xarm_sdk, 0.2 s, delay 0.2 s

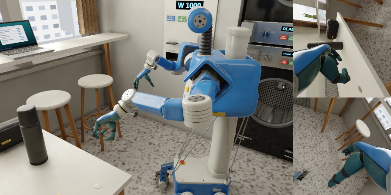R 385 -266 77, -21 0 -98, 98 0 -21, 96, tips 15 -12 123, 21 106 124, 4 106 125. L 545 407 101, 16 62 -77, -97 25 0, 18, tips 17 -24 107, 17 -70 107, 6 -44 74. Base. Camera 326 1212 679, 3 -91 -42, -100 -3 0
right.set_servo_cartesian([385.0, -265.7, 76.9, -167.6, 0.0, 90.1])
right.set_gripper_position(850)
right.move_thumb(15.0, -12.0, 123.1)
right.move_index(21.2, 105.6, 124.2)
right.move_middle(4.1, 106.3, 125.3)
left.set_servo_cartesian([544.7, 407.0, 100.6, -179.7, 39.7, -104.0])
left.set_gripper_position(161)
left.move_thumb(16.8, -23.8, 106.5)
left.move_index(16.9, -70.0, 107.4)
left.move_middle(6.4, -43.9, 73.9)
base.move(0.0, 0.0, 0.0)

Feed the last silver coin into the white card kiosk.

right.set_servo_cartesian([384.5, -265.7, 77.1, -167.8, -0.1, 90.1])
left.set_servo_cartesian([544.3, 407.0, 101.0, -179.7, 39.8, -103.9])
left.set_gripper_position(166)
left.move_thumb(16.6, -24.0, 106.9)
left.move_index(16.8, -70.0, 107.3)
left.move_middle(6.4, -43.9, 73.8)
base.move(0.6, 10.2, 5.1)
